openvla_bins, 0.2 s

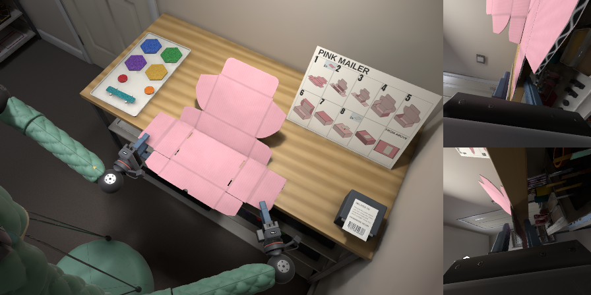R 140 204 1136, -22 -85 48, 2 48 87, 30. L -288 -32 1275, 53 -74 40, 2 48 88, 30. Base. Camera 1095, -2 -48 -87

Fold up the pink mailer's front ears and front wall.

120 133 125 128 128 128 70 125 136 124 128 128 128 70 128 128 128
